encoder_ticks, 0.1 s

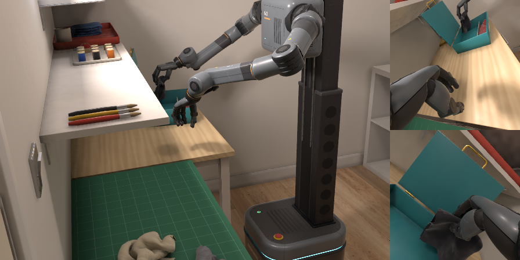R joints -11 70 -19 87 -38 -6 110, 557 -495 935, 43 -4 -90, 90 -8 43, 0, tips 18 43 121, 25 59 125, 6 59 125, -13 53 121. L joints 50 58 -70 103 75 -38 -9, 562 102 920, -1 -1 -100, -48 88 0, 35, tips 17 -21 124, 26 -72 125, 6 -72 125, -15 -73 121. Torso joints 758. Base. Camera 970 1757 1581, -24 -90 -38, -96 28 -6
1922,2844,1829,3042,1613,1980,3302,0,18,43,121,25,59,125,6,59,125,-13,53,121,2615,2706,1256,3225,2904,1612,1950,35,17,-21,124,26,-72,125,6,-72,125,-15,-73,121,758,0,0,2048

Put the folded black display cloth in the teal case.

1931,2759,1869,3003,1567,1998,3265,1,20,61,113,24,44,119,6,50,121,-13,53,120,2615,2706,1256,3224,2904,1612,1950,35,16,-21,124,26,-72,125,6,-72,125,-15,-73,121,758,0,0,2048
